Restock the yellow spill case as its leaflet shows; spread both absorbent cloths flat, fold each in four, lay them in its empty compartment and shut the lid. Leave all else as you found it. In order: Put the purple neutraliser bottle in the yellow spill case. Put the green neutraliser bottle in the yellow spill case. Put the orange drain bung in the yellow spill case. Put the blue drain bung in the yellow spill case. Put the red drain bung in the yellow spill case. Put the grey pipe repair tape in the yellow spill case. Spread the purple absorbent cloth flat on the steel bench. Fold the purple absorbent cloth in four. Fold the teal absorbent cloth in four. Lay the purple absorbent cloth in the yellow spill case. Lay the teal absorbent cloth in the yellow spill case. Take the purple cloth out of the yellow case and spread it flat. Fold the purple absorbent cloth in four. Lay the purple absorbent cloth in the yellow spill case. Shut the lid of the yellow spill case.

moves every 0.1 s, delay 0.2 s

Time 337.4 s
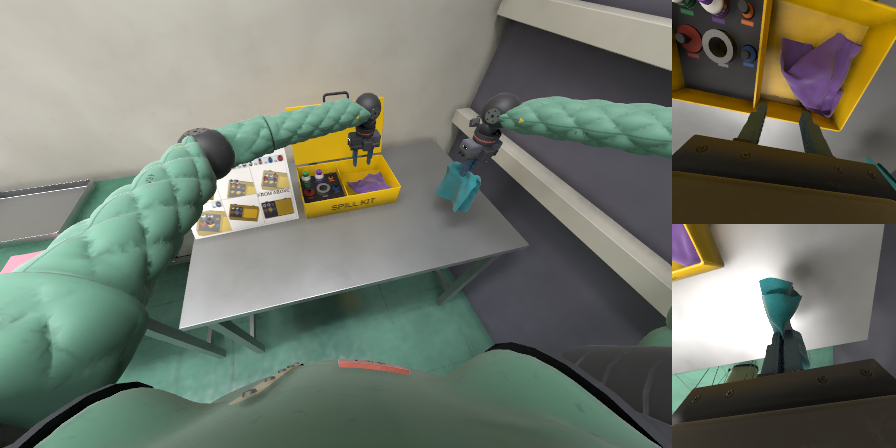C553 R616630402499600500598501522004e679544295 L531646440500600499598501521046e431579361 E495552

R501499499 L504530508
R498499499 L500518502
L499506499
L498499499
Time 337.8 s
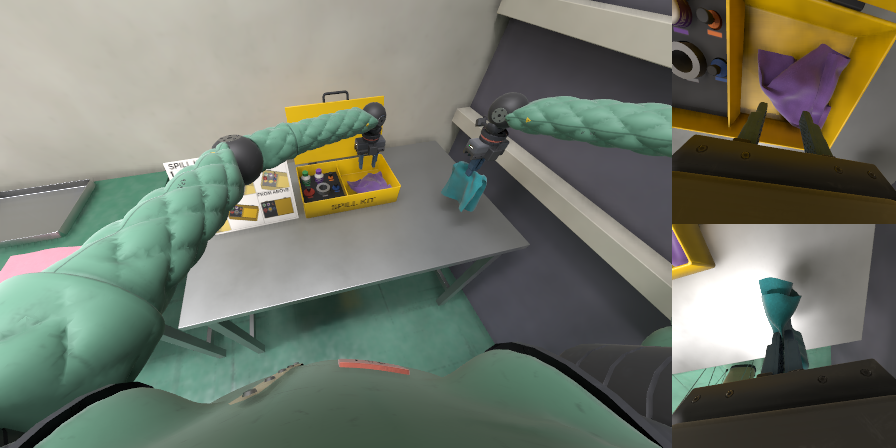C553 R617631402500600500598500522004e679545294 L535657445500600499598500521046e441584360 E495552

hold
hold
hold
R498498499 L498498499
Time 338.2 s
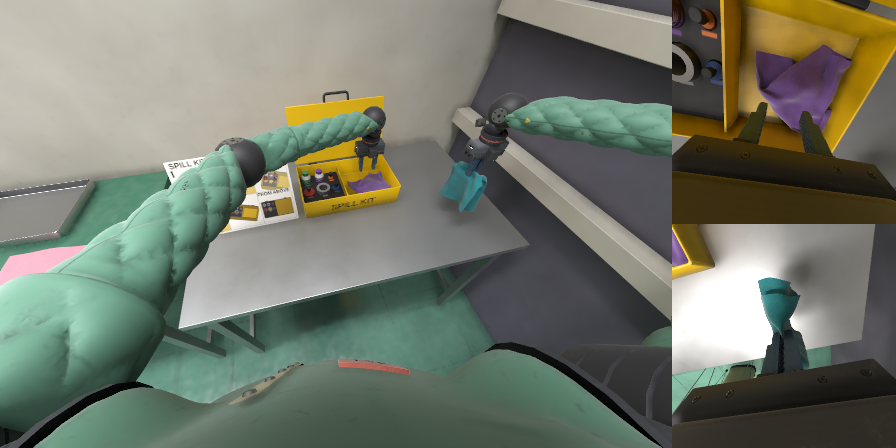C553 R618631402500600500598500522004e679545294 L535658446500600500598500521046e441584360 E495552

L497498499
hold
L498498498
hold
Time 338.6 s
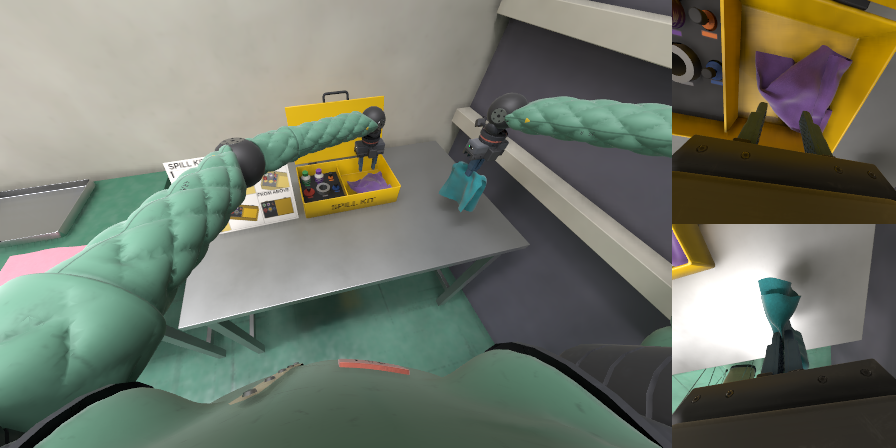C553 R617631402500600500598500522004e679545295 L534658446500600500598500521046e440584360 E495552

hold
hold
hold
hold
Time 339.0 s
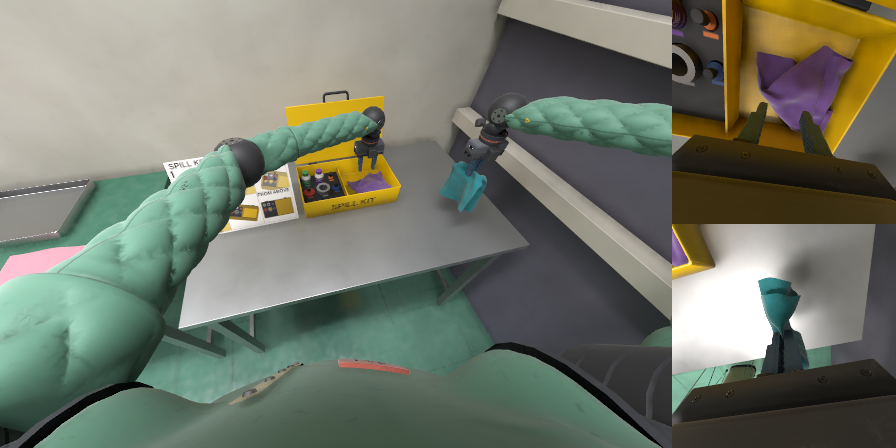C553 R617631402500600500598500522004e679545295 L534658446500600500598500521046e440584360 E495552

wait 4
R497497499 L497498498
R493497498 L493498497500499500500 B502499498
R489498498500499500500 L488498495 B504497495
R486499499 L485499494500499500500 B506496493
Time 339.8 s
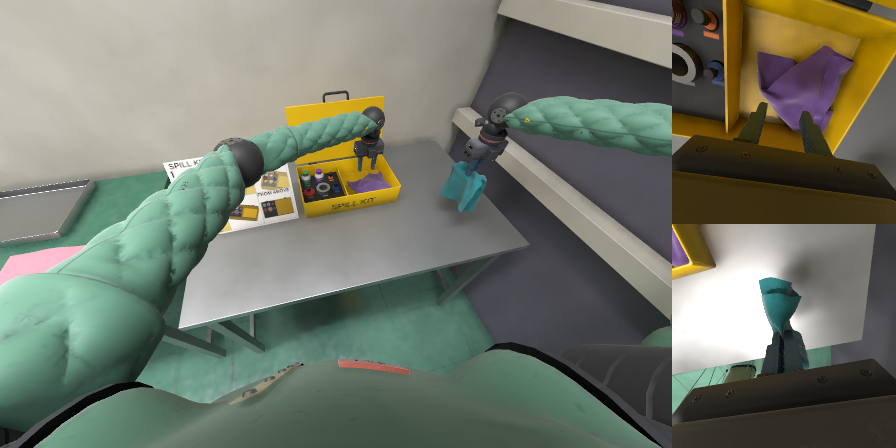C553 R616631402500600500598500522004e679545295 L533658445500600500598500522046e439585360 E495552

R483499499500498500500 L480499493500498500500 B508495491
R479498498500497500500 L476499492500497499500 B509493489
R475498497500497500500 L471498489500497499500 B510492487
R474498496500497500500e488497521 L469498488500497500500 B511492486
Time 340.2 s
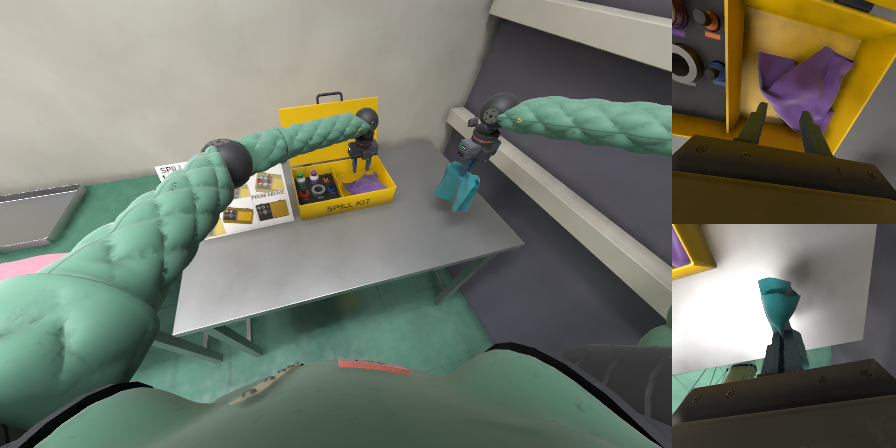C553 R609631402500600500597500525004e677544299 L525658443500600500597500525046e430585360 E495552

R472498496500497500500e487496522 L469497487500497500500 B512492485
R471498496500497500500 L467498487500497500500 B513491484
R470498496500497500500 L466499486499497500500 B513490484
R471498496500497500500 L468498486499497500500 B513491485
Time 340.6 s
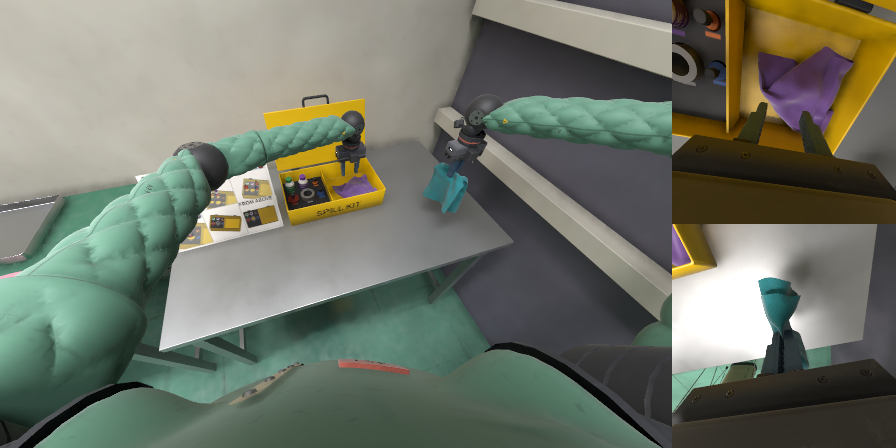C553 R597631401500600500595500530004e673543305 L511658438500600501596500530046e413586357 E495552

R473499495500497500500 L470498486500497500500 B513491485
R474498495500497500500 L471498487500497500500 B512492485
R478498495 L474499488 B510493488
R480497495500498500500e489499516 L477498488500498500500 B509494490
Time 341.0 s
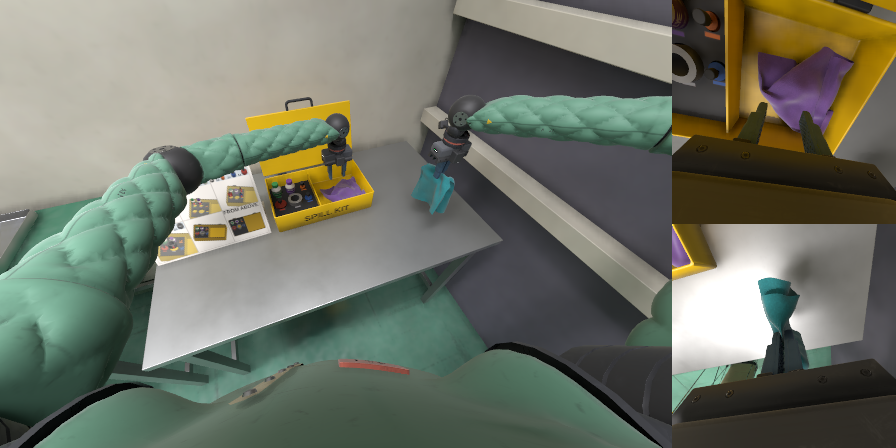C553 R587631400500600500594500533004e671543310 L499658433500600500594500533046e400586354 E495552

R483497495e489496515 L481498490500498500500 B508494491
R487498497500498500500e490499514 L486498493 B506496492
R492499498 L492499495 B503498495
L495498497
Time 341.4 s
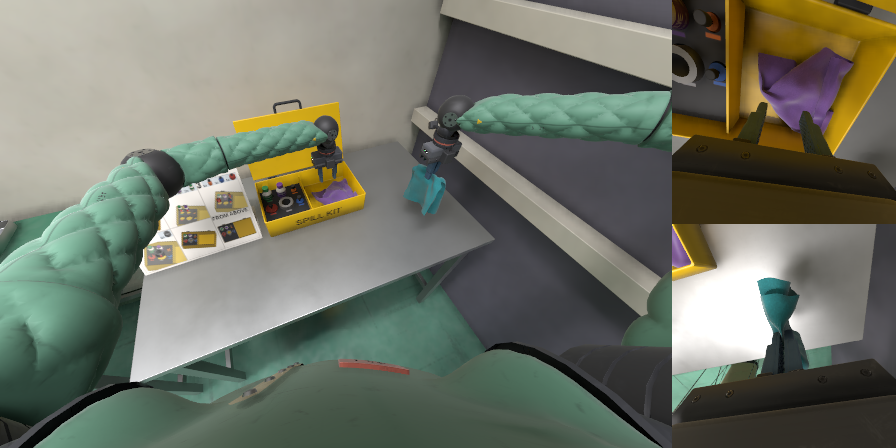C553 R580631399500600500593500536004e668541314 L492658430500600500594500535046e392586352 E495552

hold
hold
hold
R499499499
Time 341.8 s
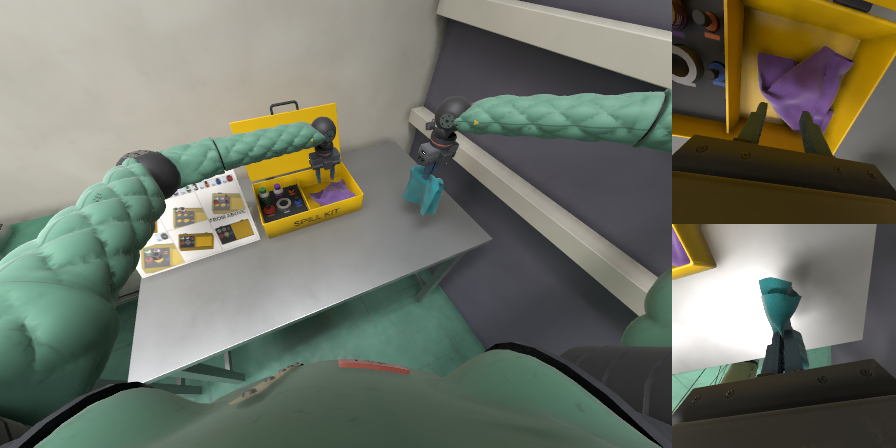C553 R579631399500600500593500536004e668542314 L491658429500600500594500535046e391586351 E495552

hold
hold
hold
hold
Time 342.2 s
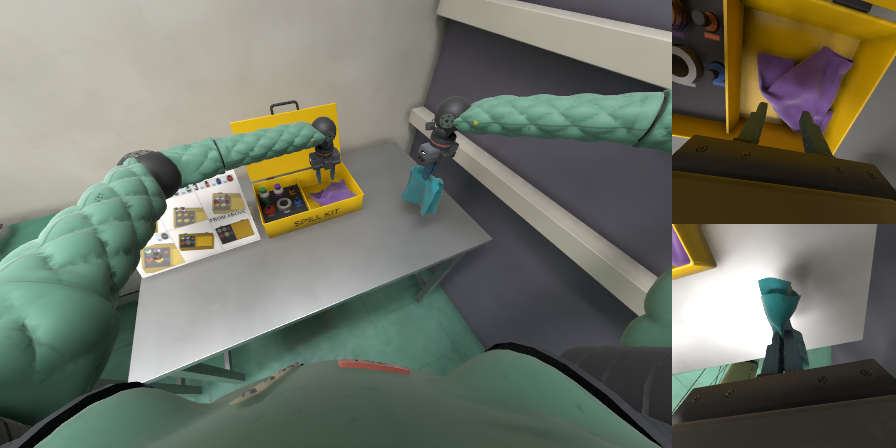C553 R579631399500600500593500536004e668542314 L491659429500600500594500535046e391586351 E495552

hold
hold
hold
hold
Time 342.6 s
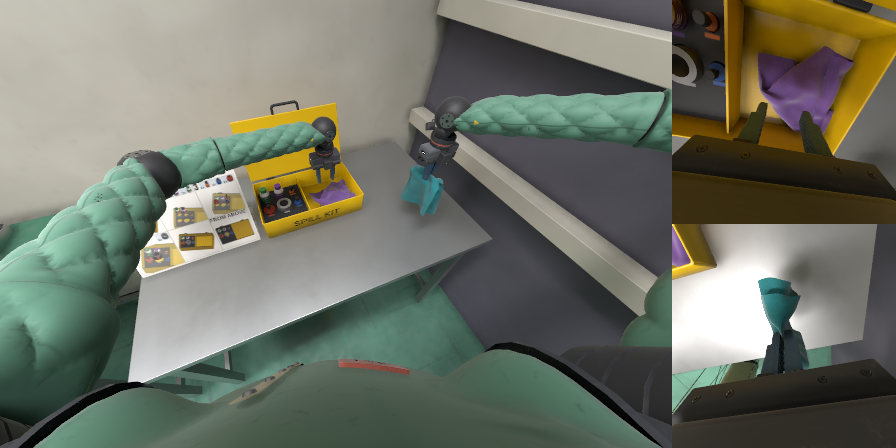C553 R579631399500600500593500536004e668542314 L491659429500600500594500535046e391586351 E495552

hold
L502499502500508500503
L504500506501517499497
L507500510501524499500
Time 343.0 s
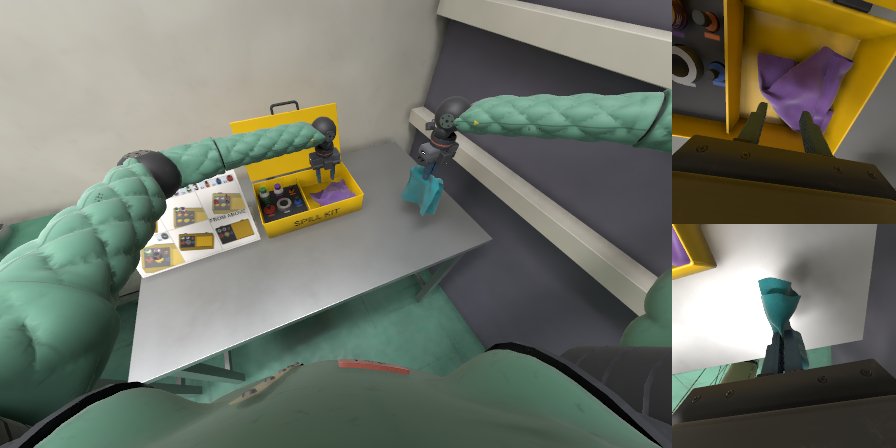C553 R579631399500600500593500536004e668542314 L492659430500600500596500528046e392586352 E495552

L507500512501527499492
L509500512501528499500
L508500512501529499500
L508500512502529498500
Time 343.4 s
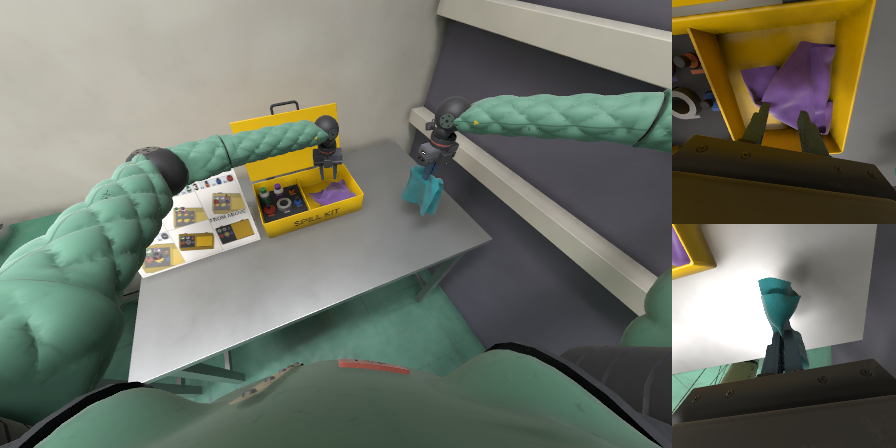C553 R579631399500600500593500536004e668542314 L495660435502600501600498494040e397585354 E495552

L508500512502529498496
L508500512502528499500
L508500512502528499500
L508501512502529499500
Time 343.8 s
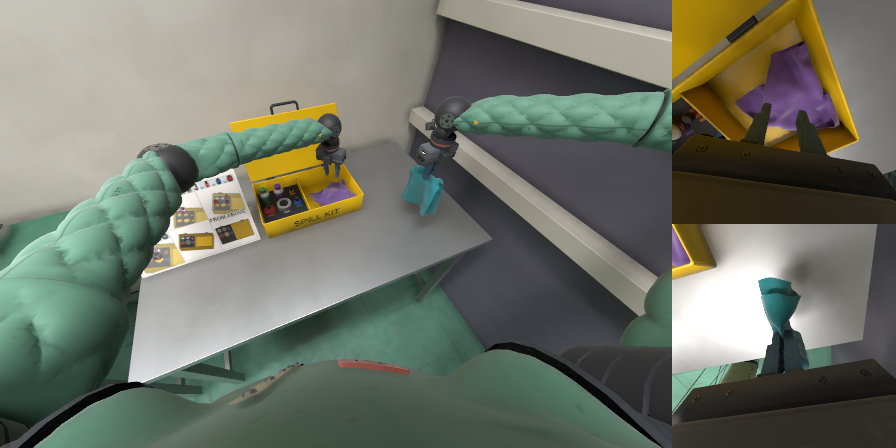C553 R579631399500600500593500536004e668542314 L499660441504600502588497452036e403584355 E495552

L508501512502529499495
L509500512503529499500
L508500511503527499500
L506500510503524500500
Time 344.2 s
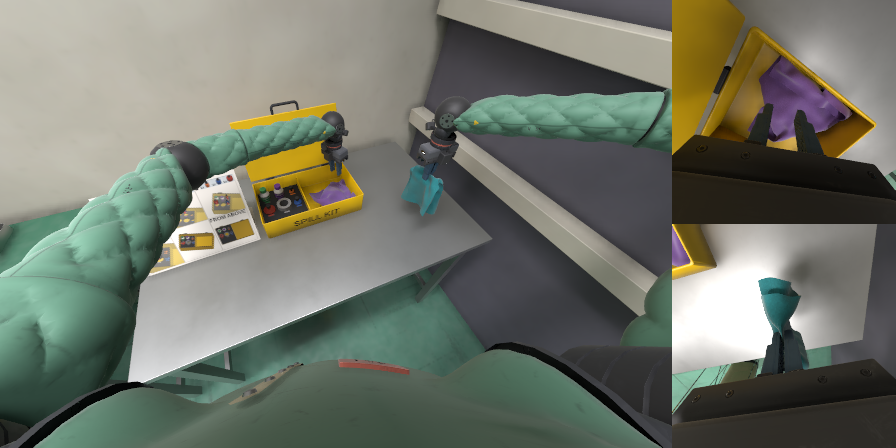C553 R579631399500600500593500536004e668542314 L503662447507600502556498417031e409584357 E495552

L505499507502518500500
L503498503501510500500
L499498500501503500503
hold
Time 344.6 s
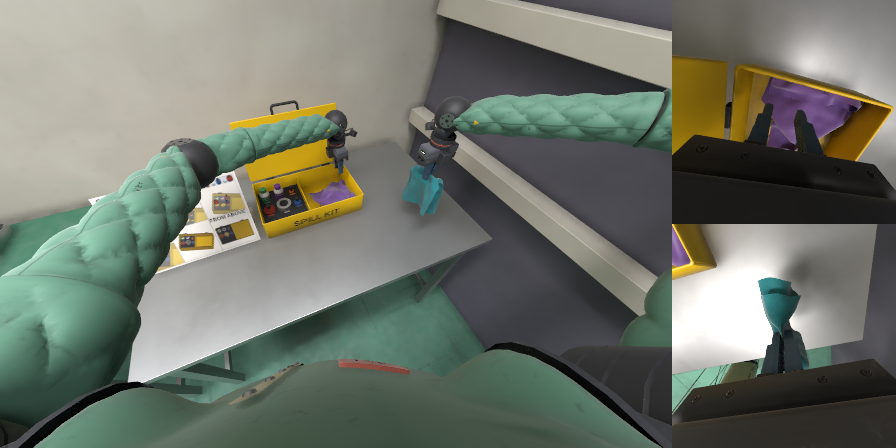C553 R579631399500600500593500536004e668542314 L505662450507600503536500407031e413583358 E495552

L499498499500500499500
hold
L499499499500500500496
hold
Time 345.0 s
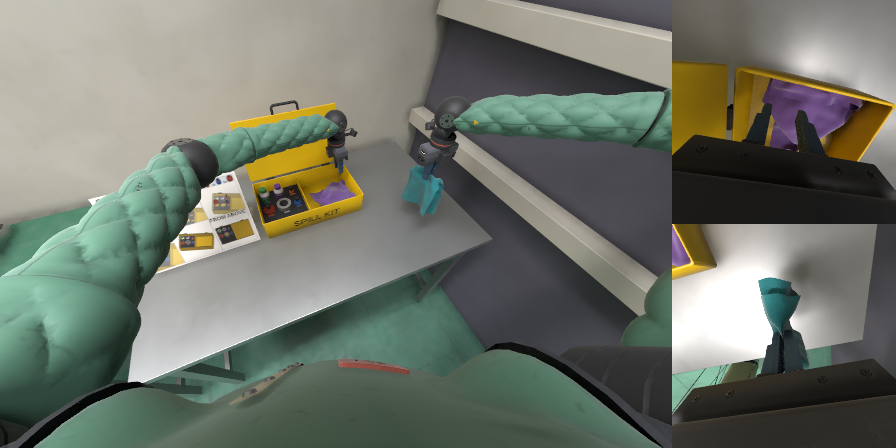C553 R579631399500600500593500536004e668542314 L505662450508600503536500407034e413584358 E495552

hold
L499498498500500500506
hold
hold
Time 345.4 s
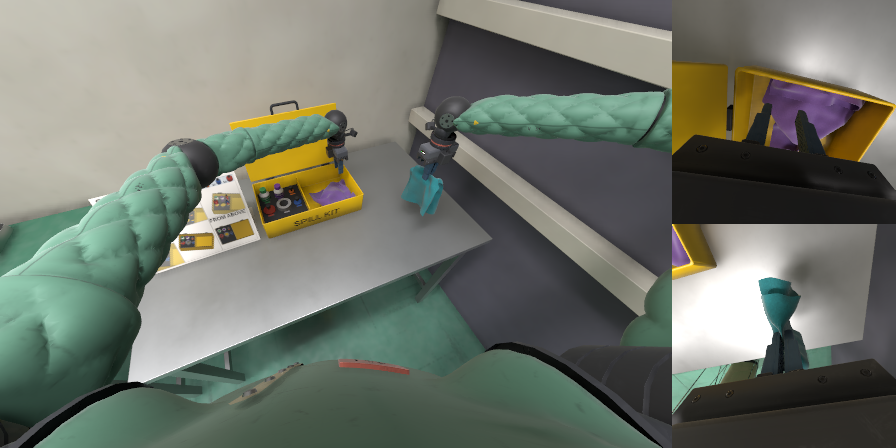C553 R579631399500600500593500536004e668542314 L505662450507600503536500407034e413584358 E495552

hold
L500498499
hold
hold
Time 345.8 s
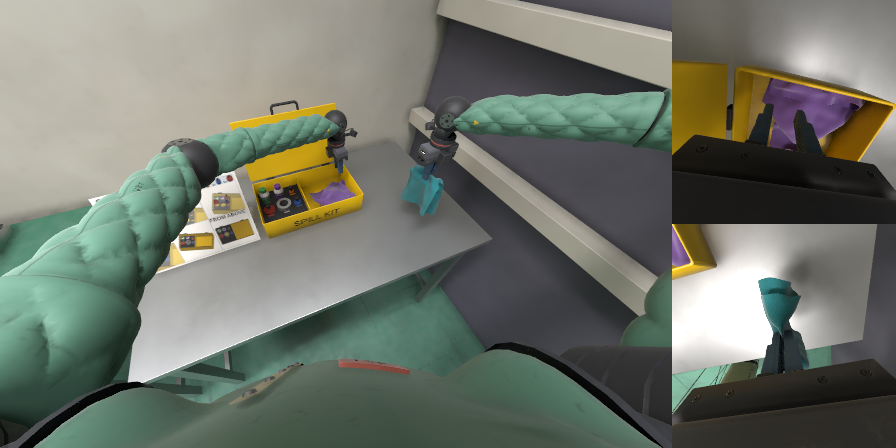C553 R579631399500600500593500536004e668542314 L505662450507600503536500407030e413584358 E495552

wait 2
L501510499500499500500
L502524500
L503536501500499500500
L503539502
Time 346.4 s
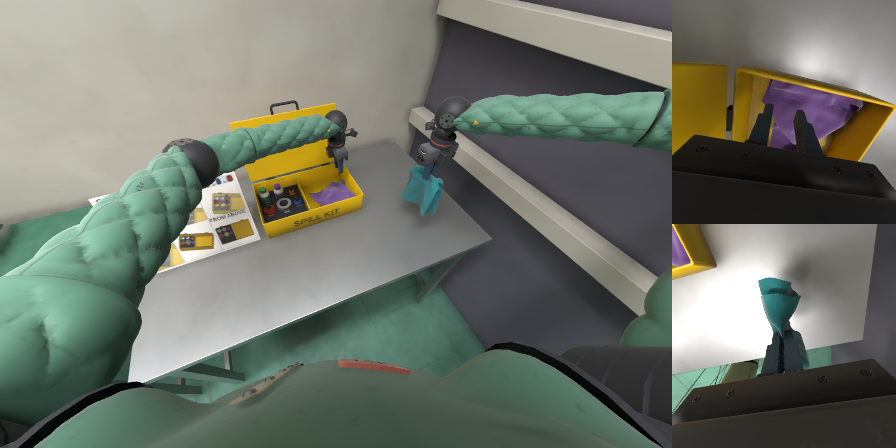C553 R579631399500600500593500536004e668542314 L506667450507600503537500407030e416586358 E495552

L502533501501498500500
L501524499
L499517499
L499513498
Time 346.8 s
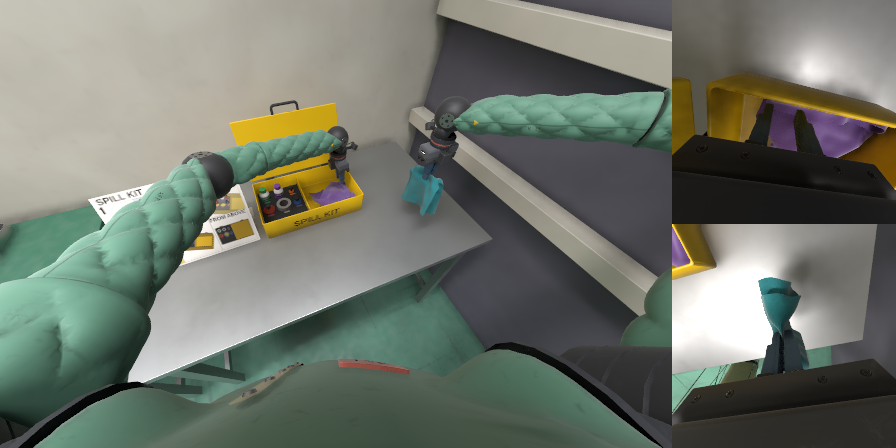C553 R579631399500600500593500536004e668542314 L507681451507600503539500408030e421593356 E495552

L499510499
L500509499500500500496
L500505499
L500500499500501499490
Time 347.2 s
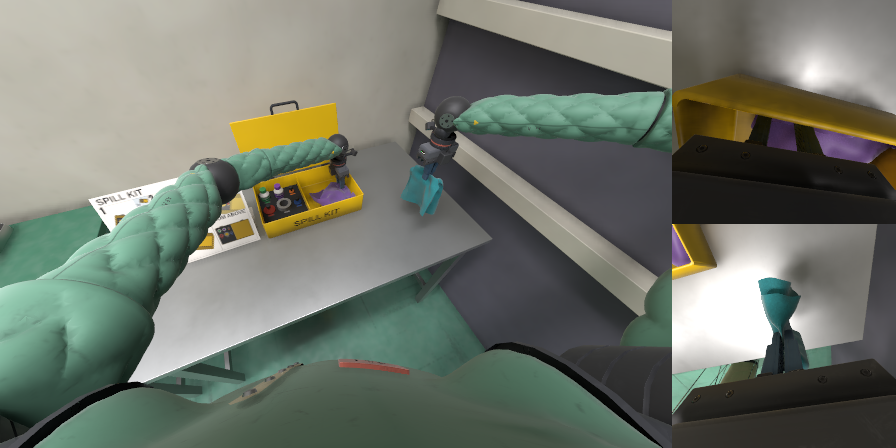C553 R579631399500600500593500536004e668542314 L507688451507600503539500408029e424596356 E495552

L499500499500502499500
L499499498500502500491
L499499498501502500500
L499500499501502500495
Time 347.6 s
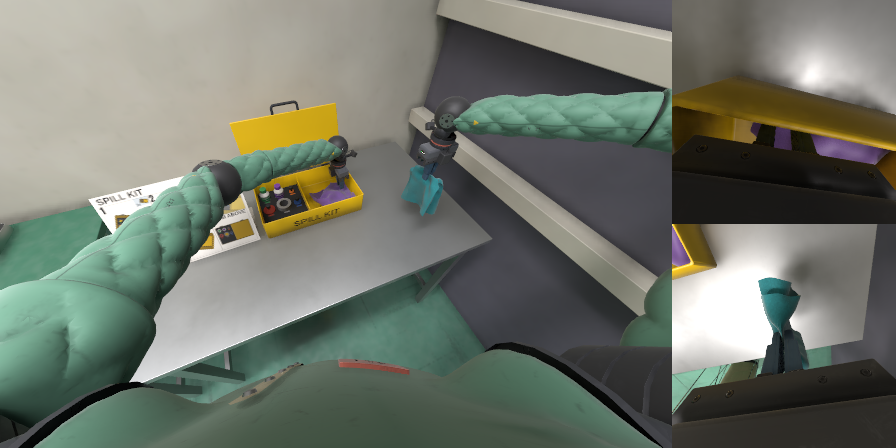C553 R579631399500600500593500536004e668542315 L507688451507600503537500407010e424596356 E495552

L499499499500501500495
L499499498500501500500
hold
L499498499
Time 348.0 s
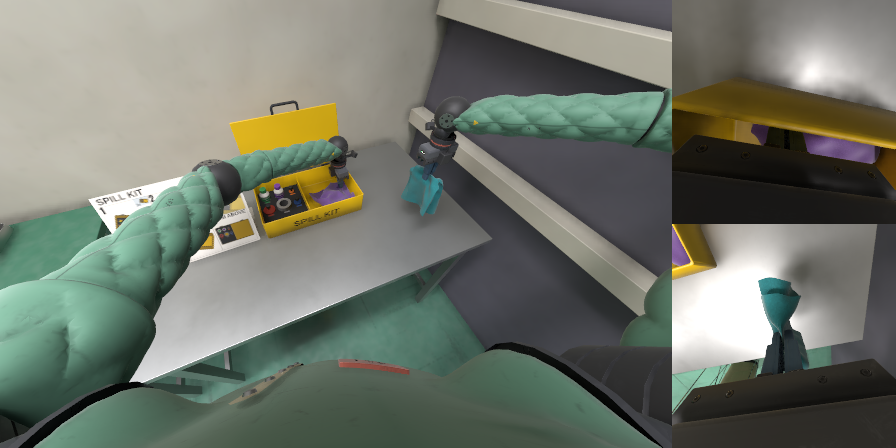C553 R579631399500600500593500536004e668542315 L507688451507600503535500406003e424596356 E495552

hold
hold
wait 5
L498483498500500501500
L497467497499500502500
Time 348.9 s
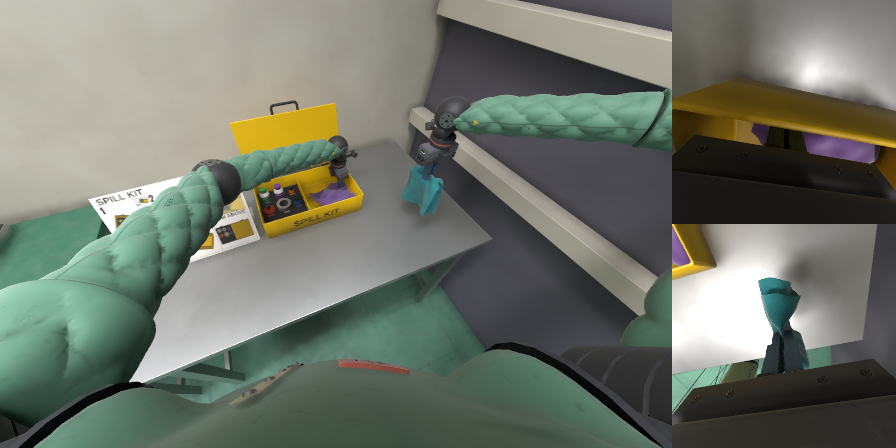C553 R579631399500600500593500536004e668542314 L507688451507600503535500406003e424596356 E495552

L496454498499500502500
L496451497499500503500
L495448496499500503500
L496447494498500502500
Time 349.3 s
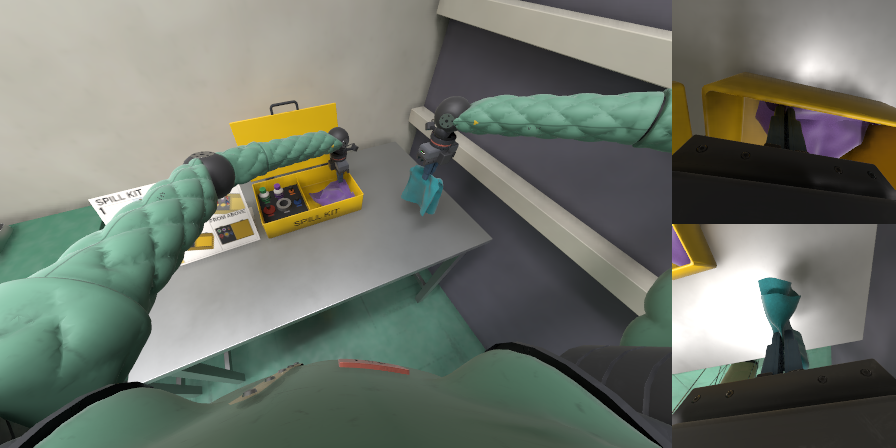C553 R579631399500600500593500536004e668542314 L506672451504600502535501406003e419587358 E495552

L495448493499500502500
L495449492499500502500
L495450490
L494450488
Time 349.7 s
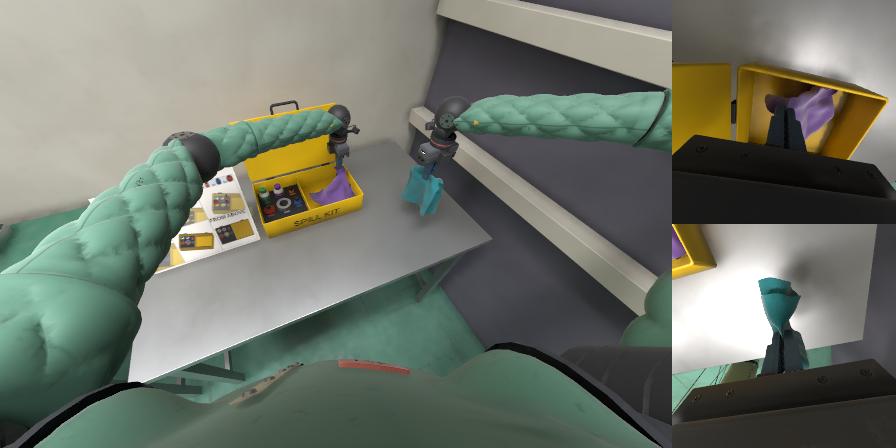C553 R579631399500600500593500536004e668542314 L505653449501600501535501406003e413576360 E495552

L493450487
L494451486
L494451486
L495451485
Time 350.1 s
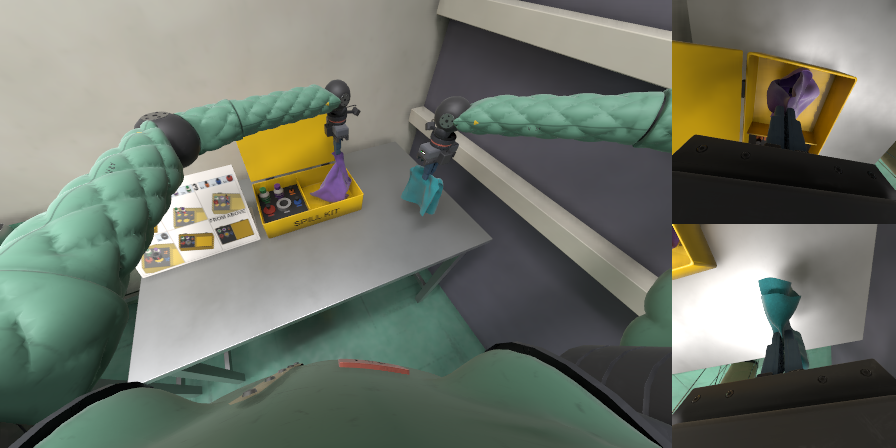C553 R579631399500600500593500536004e668542314 L502632444501600501535500406003e405566359 E495552

L495451484
L496453483
L497452482
L498452481
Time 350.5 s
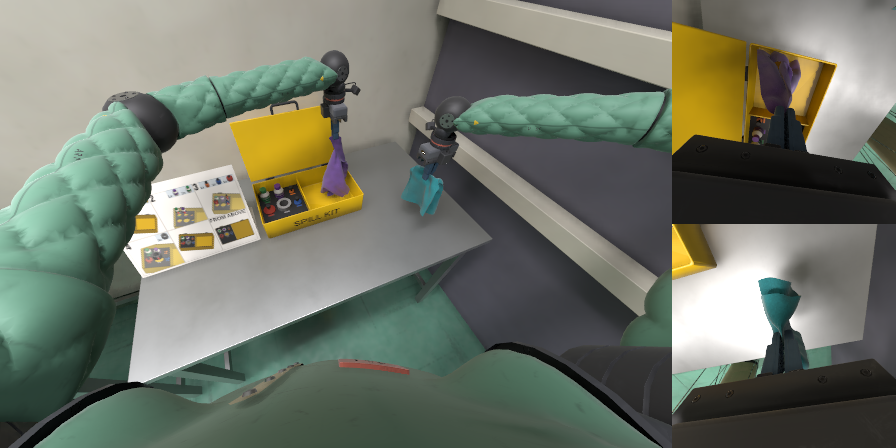C553 R579631399500600500593500536004e668542314 L501612438501600501534501406003e399556359 E495552

L500454479
L501453478
L502453477
L504456475
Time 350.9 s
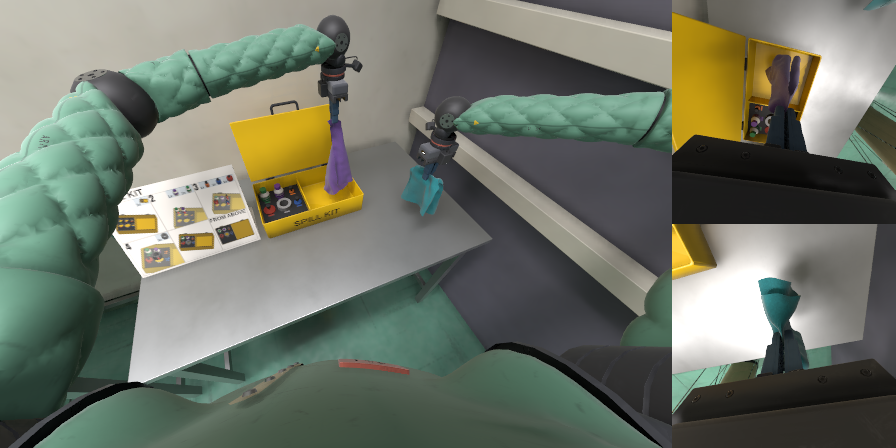C553 R579631399500600500593500536004e668542314 L500592430501600501534500406003e395546357 E495552

L508460470
L511465465
L514473461
L516479458
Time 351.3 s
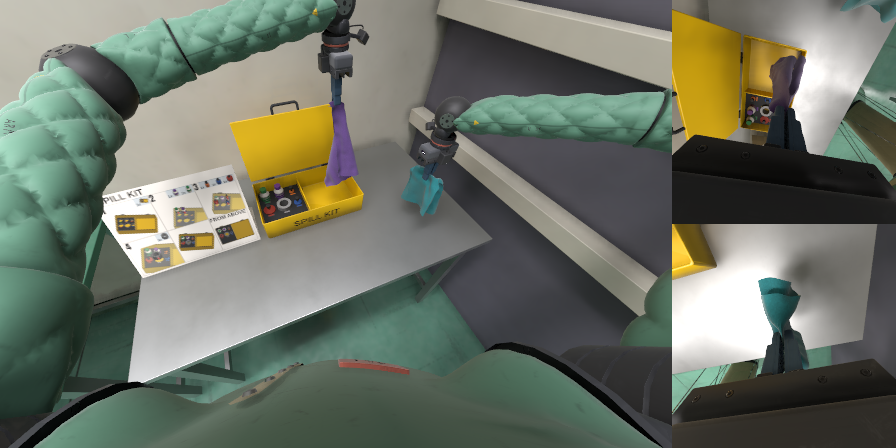C553 R579631399500600500593500536004e668542314 L504573417501600501535501406003e393538356 E495552

L517488455
L518495454
L519501453
L520504454
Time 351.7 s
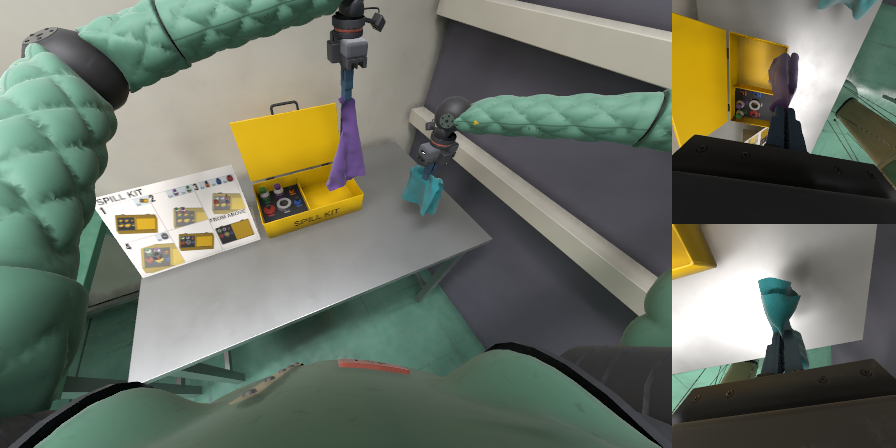C553 R579631399500600500593500536004e668542315 L510568401500600501535501406003e393535356 E495552

L521506453
L519506456
L516505461
L513504468
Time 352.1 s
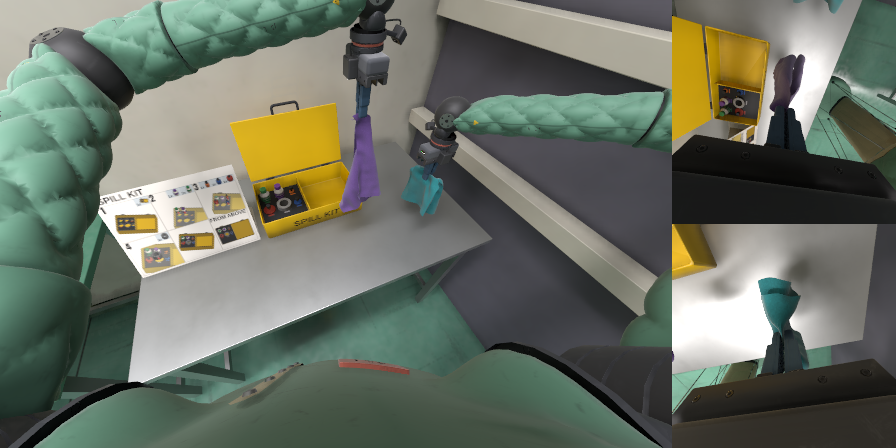C553 R579631399500600500593500536004e668542315 L518570382500600501534501406003e396536357 E495552

L507502481
hold
hold
hold
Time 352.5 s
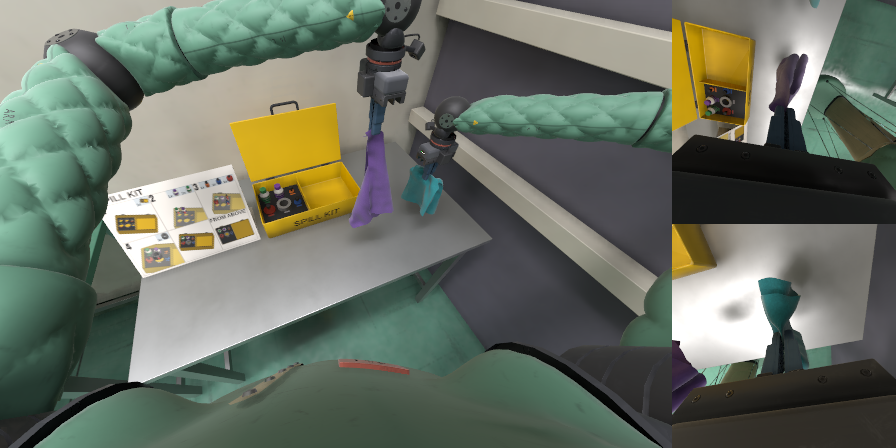C553 R579631399500600500593500536004e668542315 L523572372500600500535500406003e399537358 E495552

hold
hold
hold
hold
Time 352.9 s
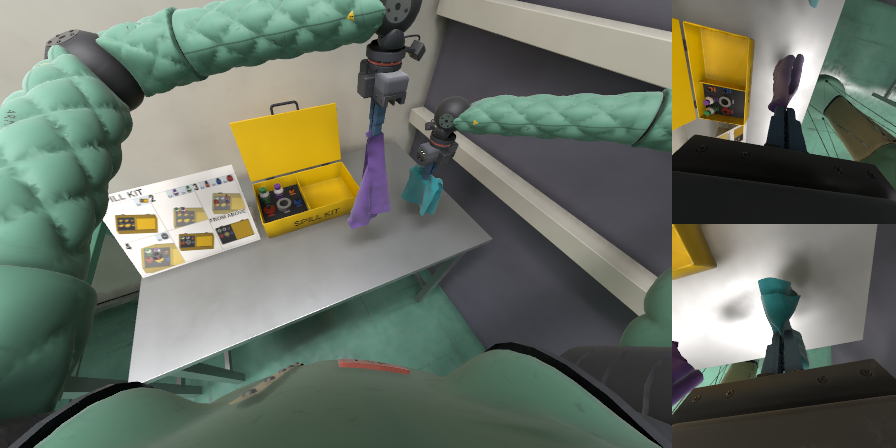C553 R579631399500600500593500536004e668542315 L523572372500600500535500406003e399537358 E495552

hold
hold
hold
hold
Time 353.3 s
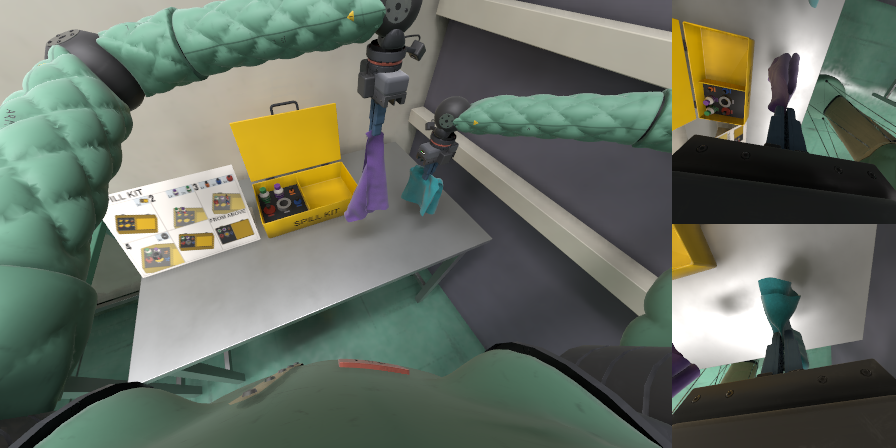C553 R579631399500600500593500536004e668542315 L523572372500600500535500406003e399537358 E495552

hold
hold
hold
hold
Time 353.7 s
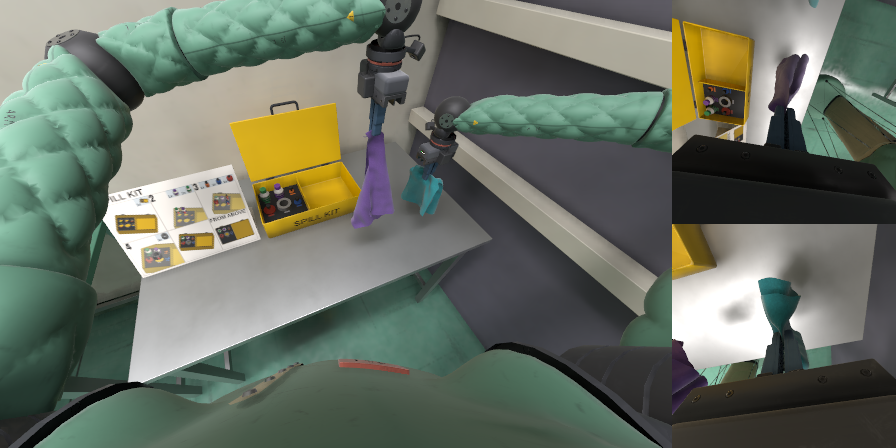C553 R579631399500600500593500536004e668542315 L523572372500600500535500406003e399537358 E495552

hold
hold
hold
hold
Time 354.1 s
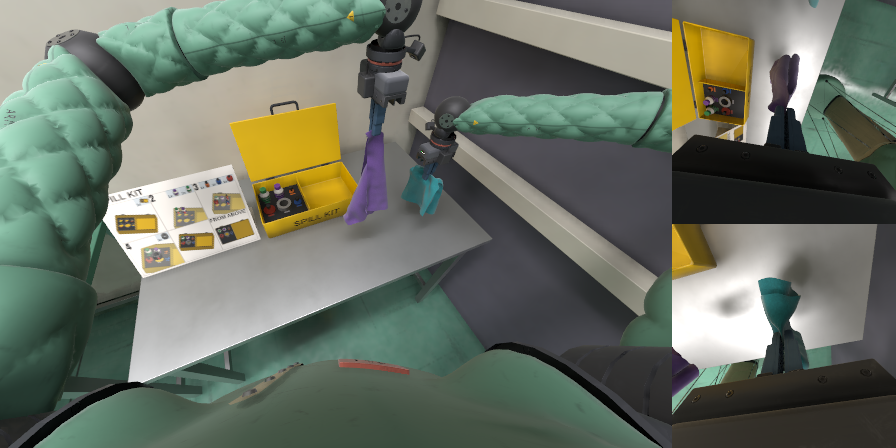C553 R579631399500600500593500536004e668542315 L523572372500600500535500406003e399537358 E495552

hold
hold
hold
hold
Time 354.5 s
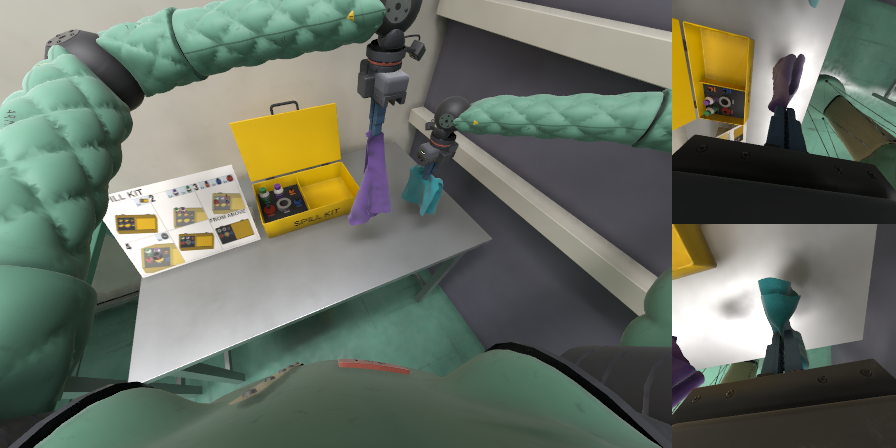C553 R579631399500600500593500536004e668542315 L523572372500600500535500406003e399537358 E495552

hold
hold
hold
hold
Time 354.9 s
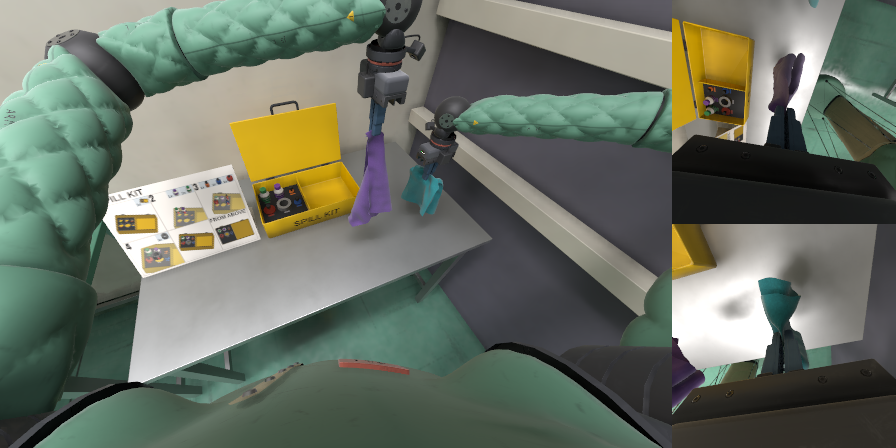C553 R579631399500600500593500536004e668542315 L523572372500600500535500406003e399537358 E495552

hold
hold
L500500498500493500500
L500502499500484500500
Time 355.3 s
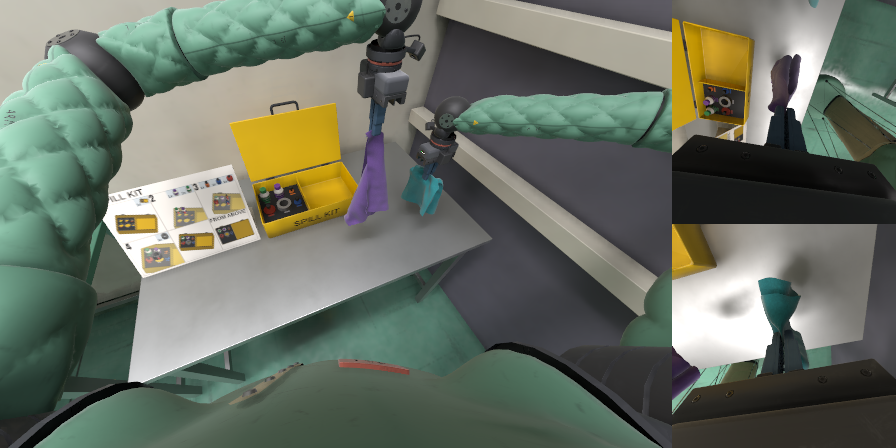C553 R579631399500600500593500536004e668542315 L523572372500600500535500406003e399537358 E495552

R499498499 L500504499500478500500
L500504499500475500500
L500505499500474500500
R499497499 L500505499500473500500
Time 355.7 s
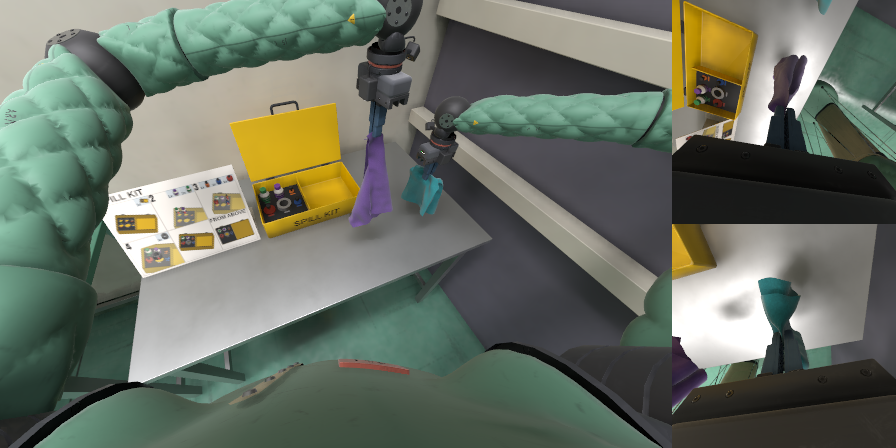C553 R579631399500600500593500536004e668542315 L523574372500600500556500417003e399536358 E495552

L501505499500473500500
L501505499500473500500e504498501
R498498499 L500505499500474500500e504499501
R498497500 L500505499500473500500
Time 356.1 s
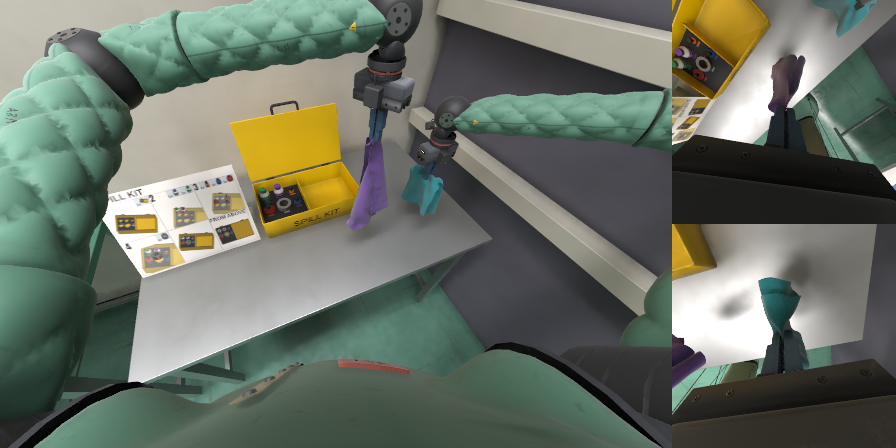C553 R579631399500600500593500536004e668542315 L524577372500600500586500450003e399535358 E495552

R498497501 L500507499500473500500
R497497501 L500509499501474500500
R496497503 L500512499501474500500
R495496505 L500516499500473500500
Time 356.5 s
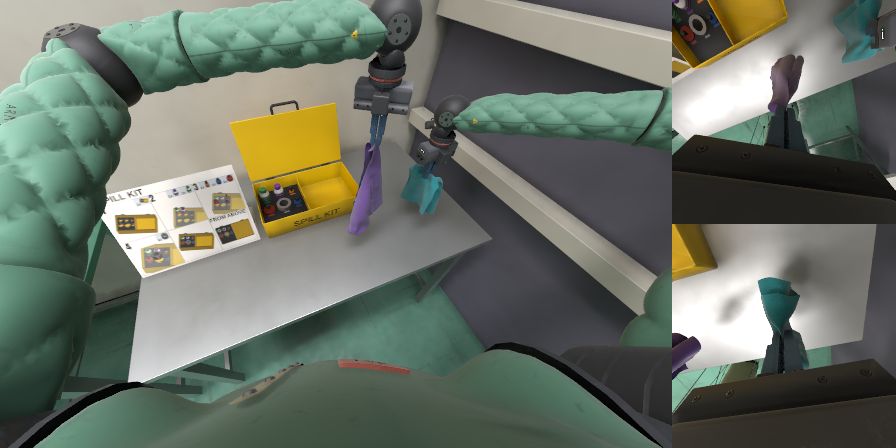C553 R578630400500600500593500536004e667542316 L525581372500600500599500487003e399535358 E495552

R492495510 L499525499500474500500
R488493516 L497534498500477500500
R479492522 L491544495500483499500
R472492525 L484548492500490499500
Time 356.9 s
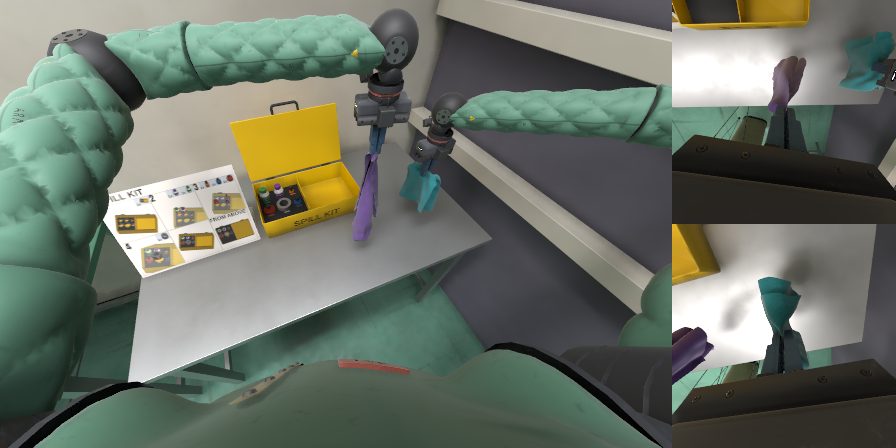C553 R576629404500600499593500536004e664541320 L525590372499600500598501520003e399540359 E495552

R465493523e467496535 L476547489500495500500
R461493521 L471543486500497500500
R458493519501500500500 L467541483500498500500
R457495517 L464540482
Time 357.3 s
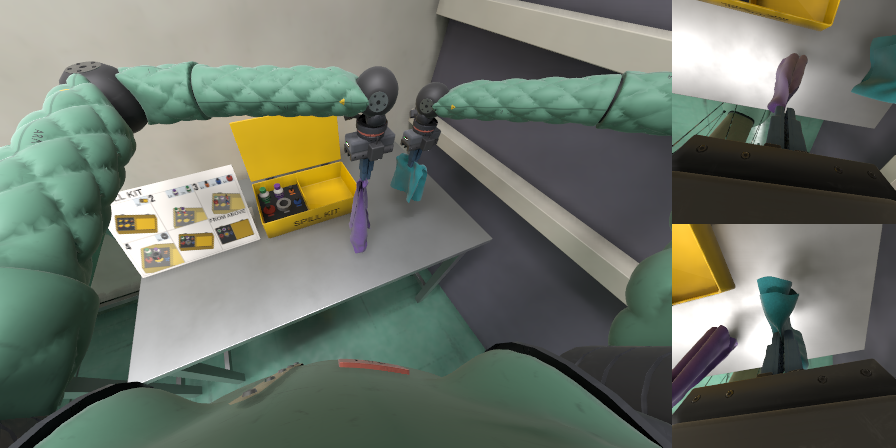C553 R564627414500600499593500536004e653539332 L517610369500600500594500534003e390551356 E495552

R457495516 L464537482e468522485
R456496515 L463537482e467521483
R457497513 L463536483e468519482
R456497511 L462536482
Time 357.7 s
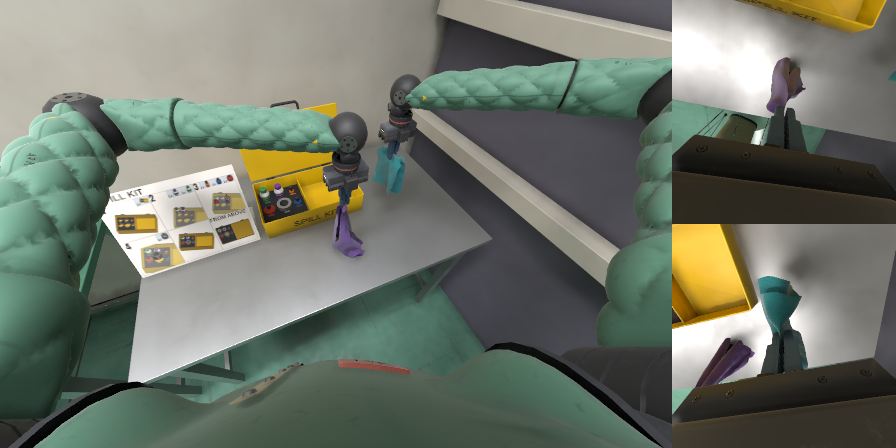C553 R545626423500600500593500536004e639538344 L501630362500600500594500535003e376560349 E495552

R455496509e458501526 L461536482
R455496507 L460535481
R455497505 L460535481
R455498502 L460534481
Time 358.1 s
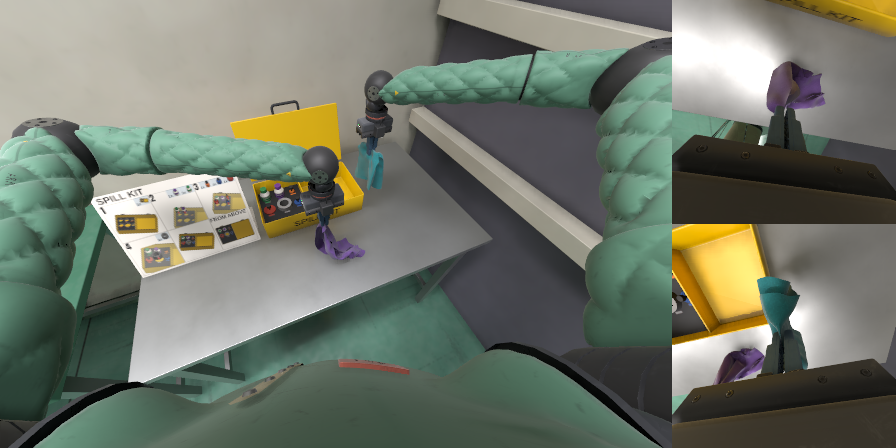C553 R529625428500600500593500536004e625537354 L487644356500600500594500535003e362567340 E495552

R455498501 L460533482e468516471
R456499499 L460533481e468512470
R455500498 L459532481e469512468
R454499497 L458531480e469510466
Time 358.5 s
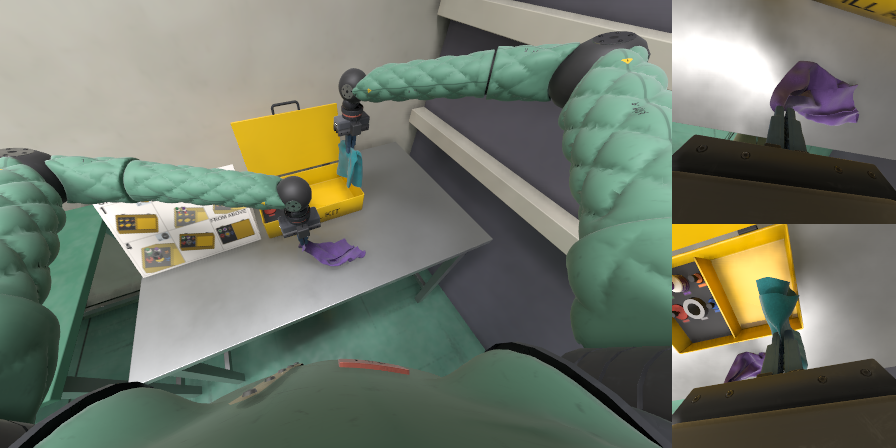C553 R510625430500600500593500536004e611538361 L470658349500600500594500535003e348574328 E495552

R454500496 L457529480e468507464
R456500494 L457525481e472504465
R461501493 L462520483e474502467
R471500494 L471513487e482501475
